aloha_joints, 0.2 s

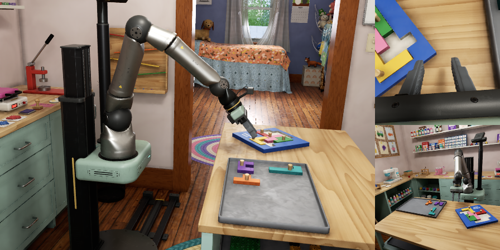R joints 44 17 48 119 -47 14 38, 591 -11 85, 63 3 -78, 3 -100 -1, 40. Torso joints 335. Base. Camera 564 -1468 524, -15 95 -28, 99 16 3
[0.772, 0.298, 0.837, 2.082, -0.816, 0.237, 0.671, 0.37, 0.335, 0.000, 0.000, 0.000]

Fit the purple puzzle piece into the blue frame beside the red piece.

[1.006, 0.331, 0.973, 2.101, -0.762, 0.225, 0.515, 0.37, 0.336, 0.000, 0.000, 0.000]
